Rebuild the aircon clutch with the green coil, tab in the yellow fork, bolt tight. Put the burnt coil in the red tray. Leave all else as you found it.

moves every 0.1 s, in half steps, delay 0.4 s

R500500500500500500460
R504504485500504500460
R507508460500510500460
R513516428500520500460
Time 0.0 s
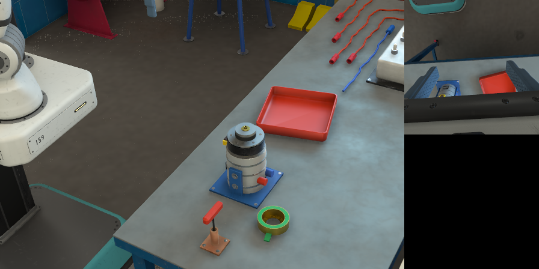C538 R471662589500600500552499585110e382579577

R517524400500528500460
R521528382500536500460
R522530376500542500468
R522532376498546501500
R522534376497548500500
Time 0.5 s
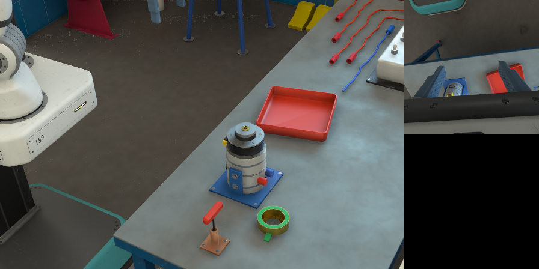C538 R473664578501600501560499580082e383579576

R523534378497550500500
R522534376497554500500
R523538378500554500500
R523540378500554500500
R522544379497554500500
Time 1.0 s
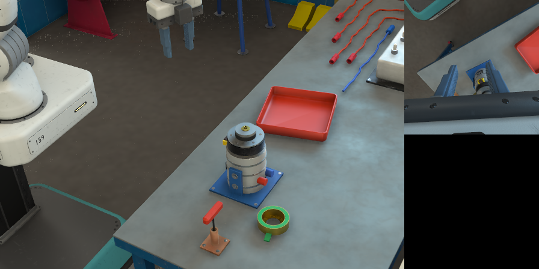C538 R479673547500600501586499551045e393582570

R523546380497556500500
R521548382497554500500
R523552383498552501500
R522556386500548500500
R522560386499546498500
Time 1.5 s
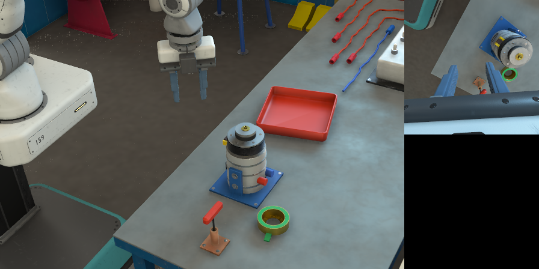C538 R485683515500600500600500505045e407588556

R521564392497542500500
R520570400497538500500
R517568422499530498500
R510560453499520498500
R506538481499510498500
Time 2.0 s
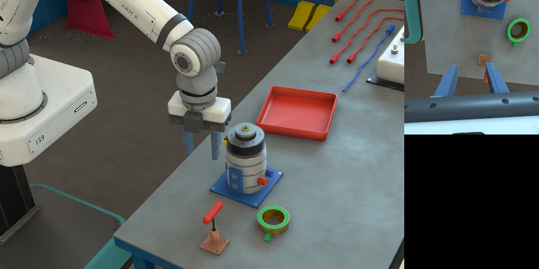C538 R490697485500600501592500462045e420601538

R502518493
hold
hold
hold
hold
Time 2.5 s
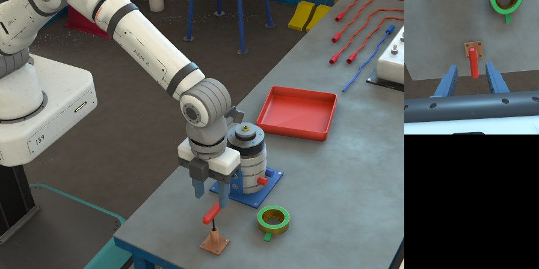C538 R493711471500600501583500444045e428615526

R500522497497498502500
R502546493495498504500
R502566493495498504500
R502566496497498502500
R498554501
R500538500498498501460
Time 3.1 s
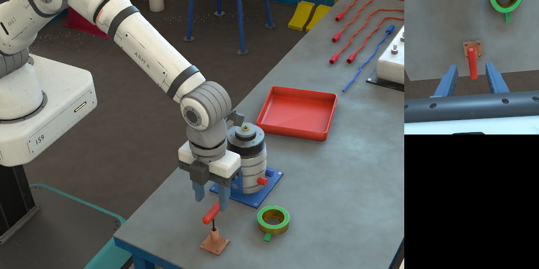C538 R493714470500600499584500445045e428616525

R497520500498498501460
R500508500500500500460
R500500500500500500464
hold
hold
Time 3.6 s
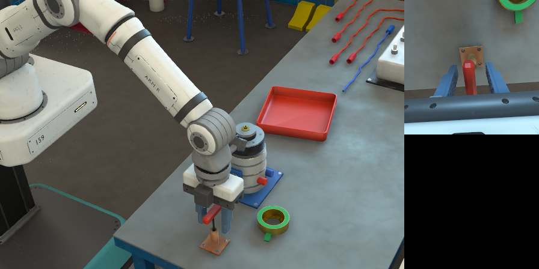C538 R494728470498600497584500446041e433622523

hold
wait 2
R498476501
R498448501
R501418502
R503404508
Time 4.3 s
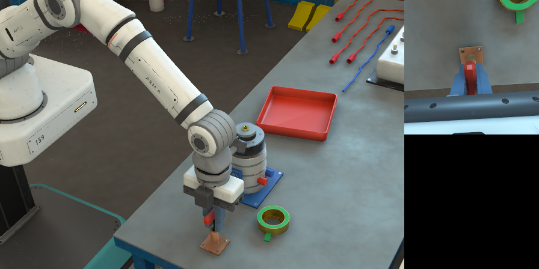C538 R494728470497600497584500446013e433623523

R512392526502500499500
R521390552
R532400576502500499500
R538414594
R542432606504500499500
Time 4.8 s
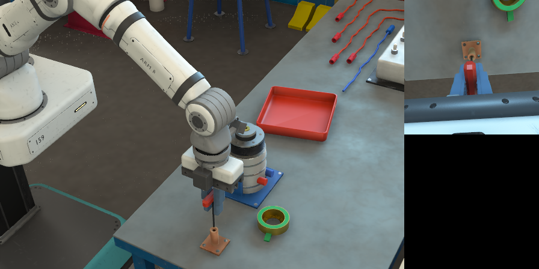C538 R494714470498600497584500446013e430617526

R545446614
R548460614
R547470612502500499500
R537480592
R526488565
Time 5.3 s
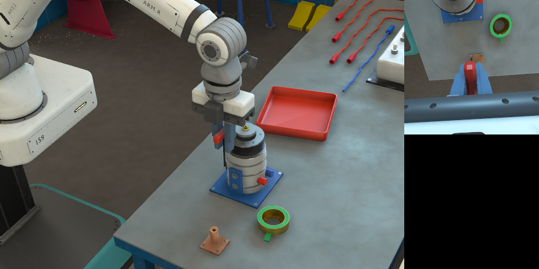C538 R502690490499600498584500446013e427606539

R514494532502500499500
R506498511
hold
hold
R500512497500504500500
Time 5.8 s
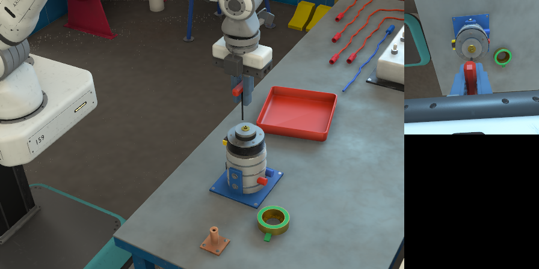C538 R512683515499600499584500446013e429602551

R501524494500508500500
R501528494500510500500
R499520498500510500500
R500510500
hold
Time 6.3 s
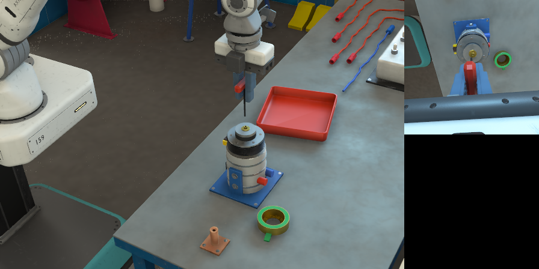C538 R513683517500600500584500446013e429603551

R500500500
hold
hold
hold
R500502500
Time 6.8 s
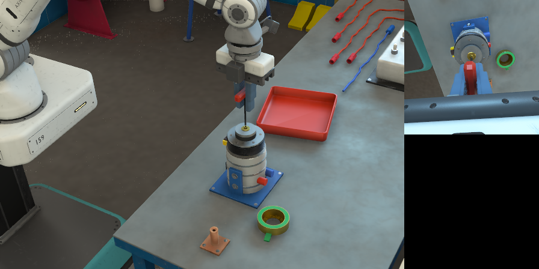C538 R513688516500600500580500441013e431604550

R501504502
R501508502499498498500
R500508500499494498500
R497506500500492500500
R500504500500486500500
R500500500500450500500
R500498500500408500500
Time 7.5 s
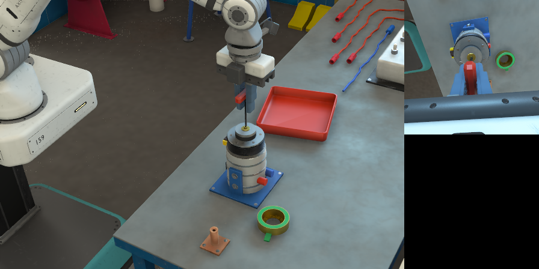C538 R513689516500600500581500441013e431604550

R502498499503386500500
R502498499503382500500
R500498500503382500500
R501498502500382500500
R501498502500382500500
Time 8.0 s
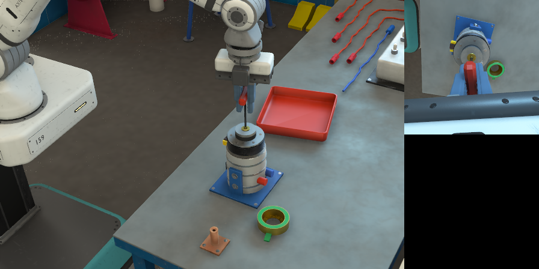C538 R513690516500600499599500483013e431604550

R501498502502382499500
R501498502502384499500
R501498502502384499500
R501498502500382500500
R501498502502382499500
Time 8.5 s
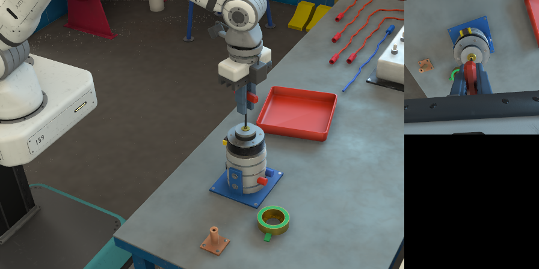C538 R513690516499600500563501577013e431604550

R501498502502382499500
R501498502502382499500
R501498502502382499500
R501498502502384499500
R501498502502384499500
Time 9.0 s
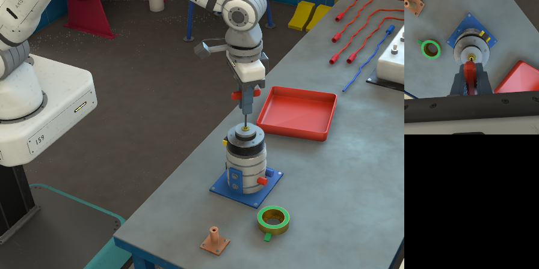C538 R513690516500600500465500594013e431604550

R501498502502382499500
R501498502502382499500
R500498500502382499500
R500498500502382499500
R500498500502392499500
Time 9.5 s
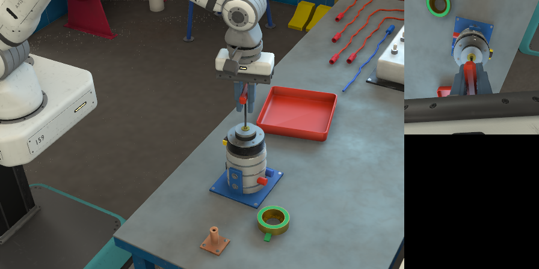C538 R513689516500600500401500517013e431604550

R501492502502438499500
R501488502500494500500
R501486502499554498500
R498492501499598498500
R497496500500620500500
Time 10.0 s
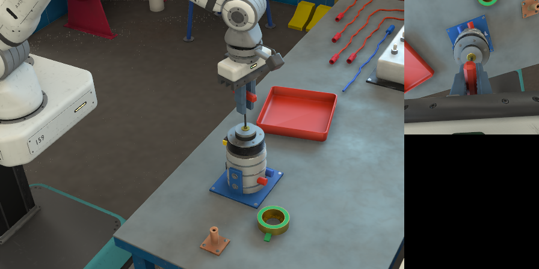C538 R513689516500600500432500427013e431604550

R500500500500624500500
R500500500498624501500
R500500500498624501500
R500498500500626500500
R500500500499626498500
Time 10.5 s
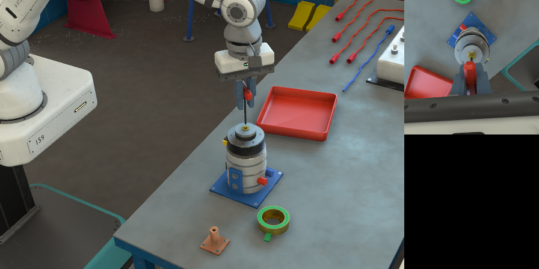C538 R513687516500600500401500485013e430603550

R500500500499624498500
R500498500500624500500
R500498500500624500500
R500500500500626500500
R500500500500626500500
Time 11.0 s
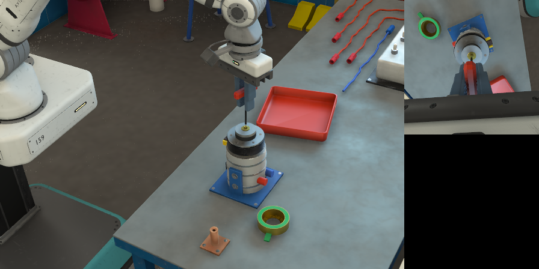C538 R513688516500600500443500582013e430604550

R499500498500624500500
R499498498500624500500
R500498500500624500500
R500498500500626500500
R500500500498626501500
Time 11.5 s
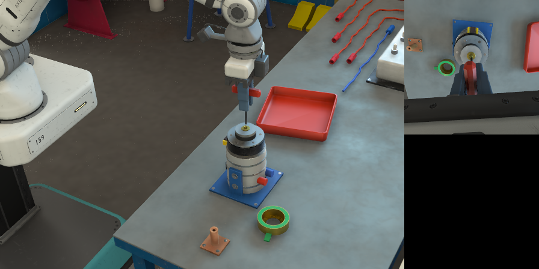C538 R513688516500600500548500588013e430604550

R498500501497624500500
R498500501499624498500
R498500501499624498500
R499500498500626500500
R500502500500626500500
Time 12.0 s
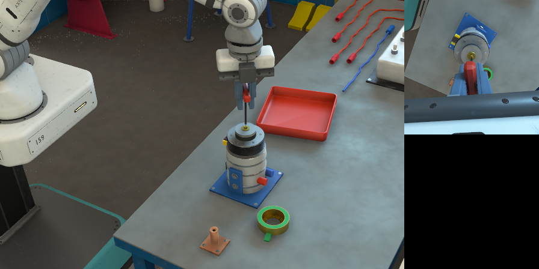C538 R513687516500600500600500495013e430604550

R500500500500616500500
R498500501500574500500
R498498501498530501500
hold
hold
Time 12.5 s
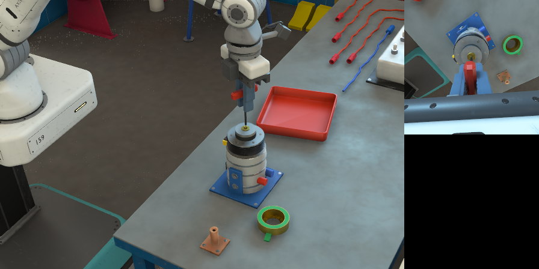C538 R513688516500600500540500408013e430604550

R500502500
R502506499
R500508500500498500500
R500508500500496500500
R500506500500492500500
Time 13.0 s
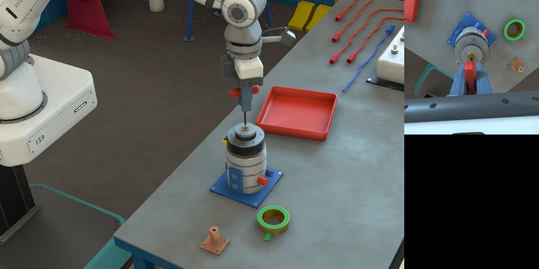C538 R513688516500600500519500402013e430604550

R500502500502484499500
R500500500502446499500
R500498500502404499500
R503498500500380500500
R503498500500376500500
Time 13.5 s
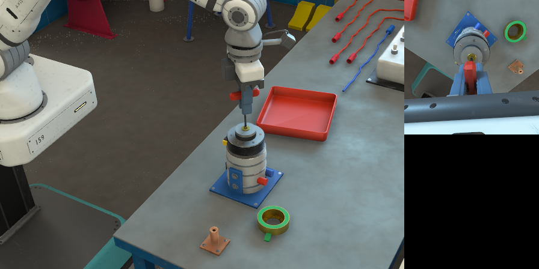C538 R513689516499600500523500403013e431604550

R503498500502374499500
R502498499502374499500
R503498500502376499500
R503498500502376499500
R503498500502374499500
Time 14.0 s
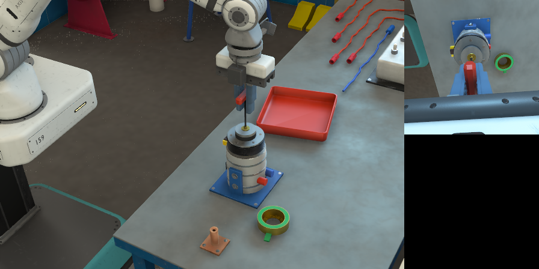C538 R513689516499600500590500457013e431604550

R503498500502374499500
R501498502500374497500
R501498502500376497500
R503498500502376499500
R503498500500374500500
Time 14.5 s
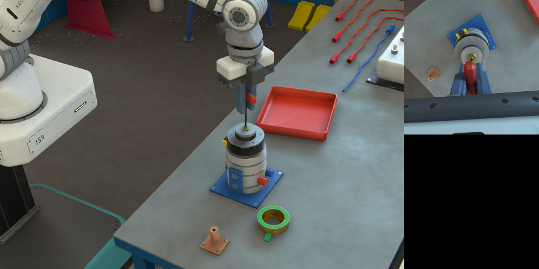C538 R513689516499600500578500562013e431604550

R501498502502374499500
R501498502500374497500
R501498502502376499500
R501498502502376499500
R501498502502374499500
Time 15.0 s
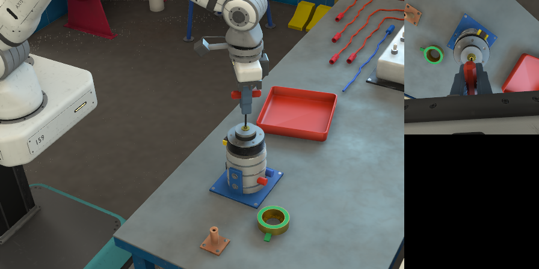C538 R513689516499600500478500598013e431604550

R501498502502374499500
R501498502502374499500
R501498502502374499500
R501498502502374499500
R501498502502384499500
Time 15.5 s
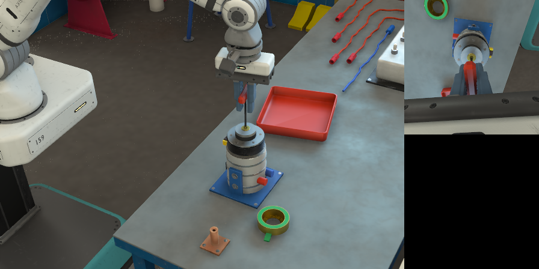C538 R513689516500600500403500523013e431604550

R501492502502432499500
R501488502502492499500
R501486502499556498500
R500492500499600498500
R500496500500620500500
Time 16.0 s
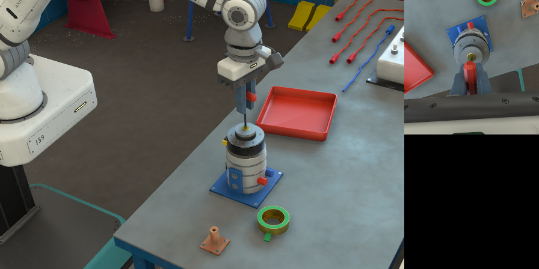C538 R513689516500600500432500427013e431604550

R500498500500624500500
R500500500500624500500
R500500500500624500500
R500500500500624500500
R500498500498626501500
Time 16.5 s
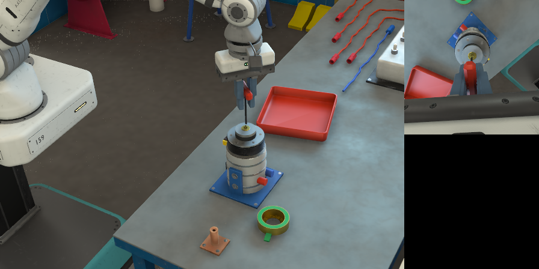C538 R513687516500600500401500485013e430603550

R500498500498626501500
R500500500500624500500
R499500498499624498500
R499500498499624498500
R500498500500624500500
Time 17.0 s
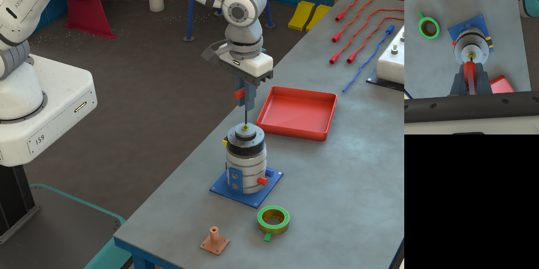C538 R513687516500600500443500582013e430604550

R500498500500626500500
R500500500500626500500
R500500500499624498500
R500500500500624500500
R498498501500624500500
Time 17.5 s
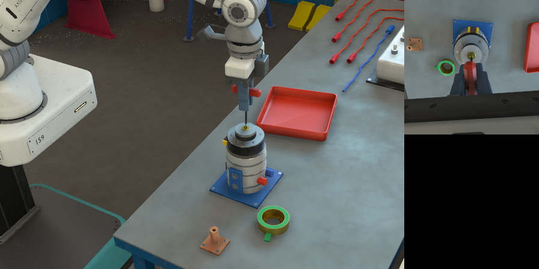C538 R513687516500600500548500588013e430604550

R497498500500626500500
R500498500499626498500
R500500500499624498500
R498502501498624501500
R498502501500624500500
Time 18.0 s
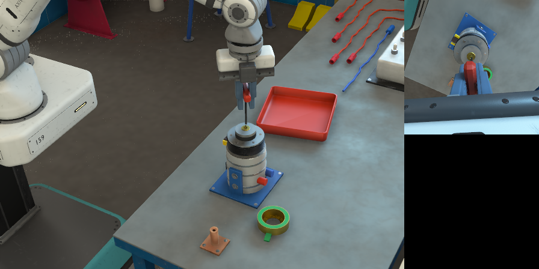C538 R513687516500600500600500496013e430604550

R500500500500618500500
R500498500500576500500
R500498500500530500500
hold
R498500501
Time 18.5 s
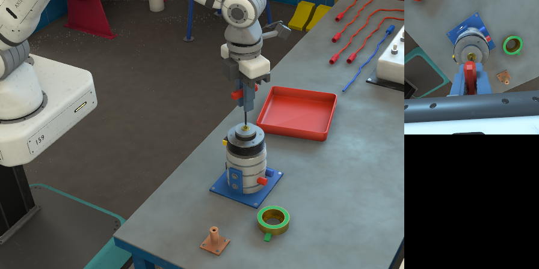C538 R513688516500600500541500409013e430604550

hold
hold
R499502498
R499504498
R497508500500498500500
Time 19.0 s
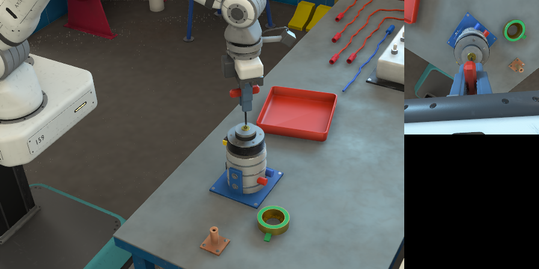C538 R513688516500600500519500402013e430604550

R498508501500496500500
R500504500500492500500
R500502500498484501500
R500500500500446500500
R500498500500404500500
R500498500501380502500
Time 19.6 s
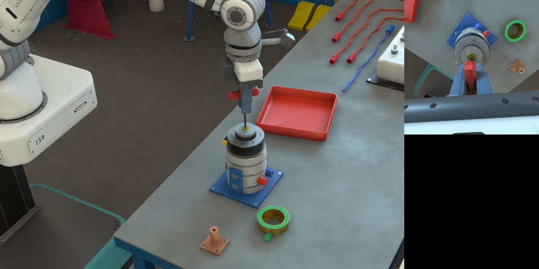C538 R513689516500600500520500402013e430604550

R500498500500376500500
R500498500502376499500
R500498500503374500500
R500498500501374502500
R500498500500374500500
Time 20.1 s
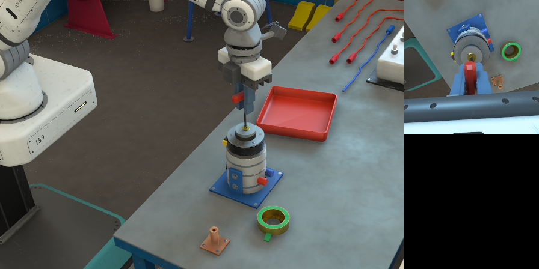C538 R513689516500600500571500430013e431604550

R500498500500376500500
R500498500500376500500
R500498500501374502500
R500498500500374500500
R500498500500374500500
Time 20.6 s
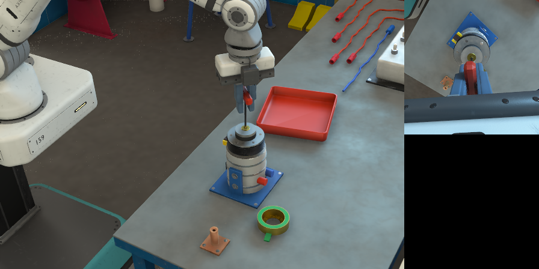C538 R513689516500600500594500533013e430604550

R500498500500376500500
R500498500501376502500
R500498500500374500500
R500498500500374500500
R498498501500374500500
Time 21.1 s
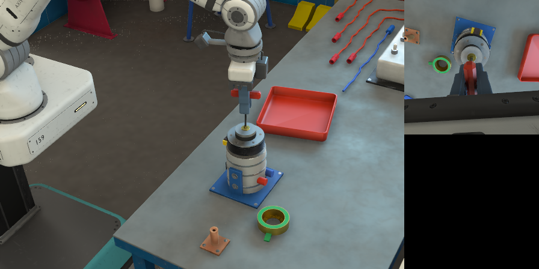C538 R513689516500600500512500599013e431604550

R500498500500376500500
R498498501502376499500
R500498500502374499500
R500498500500374500500
R500498500500374500500
